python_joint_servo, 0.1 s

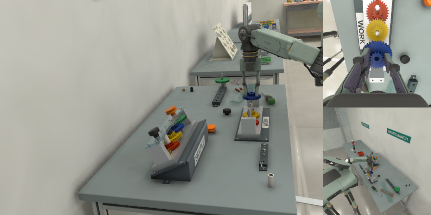R joints -71 107 62 126 60 101 44, 558 19 132, 0 0 -100, 96 -28 0, 31. Torso joints 603. Base. Camera 855 1407 568, 6 -95 -32, -99 -3 -11
arm.servo_j([-1.240, 1.862, 1.090, 2.192, 1.045, 1.768, 0.775])
arm.gripper.move(0.031)
torso.move(0.603)
base.move(0.000, 0.000, 0.000)

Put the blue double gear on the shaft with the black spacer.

arm.servo_j([-1.236, 1.849, 1.091, 2.198, 1.055, 1.773, 0.813])
arm.gripper.move(0.021)
